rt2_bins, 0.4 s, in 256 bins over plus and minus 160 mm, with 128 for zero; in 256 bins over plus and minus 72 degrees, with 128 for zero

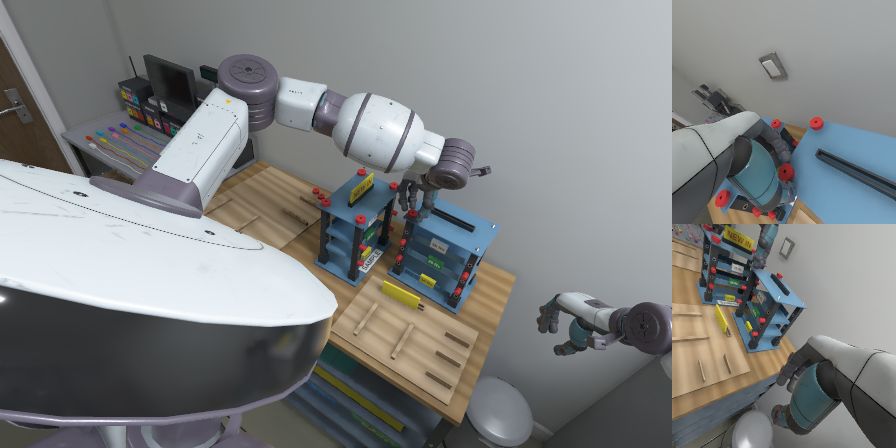R 732 -244 197, 1 0 -100, 67 74 1, 31, tips 22 32 153, 33 84 154, 9 83 154. L 764 187 272, 1 -2 -100, -40 -92 1, 34, tips 21 -31 153, 34 -85 155, 9 -85 155. Base. Camera 68 -180 890, 54 51 -67, 72 -69 5

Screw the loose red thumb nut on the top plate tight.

0 128 128 128 128 128 128 189 128 128 128 128 128 128 128 128 128 128 129 128 128 127 203 181 128 128 128 128 128 128 128 128 128 128 128 128
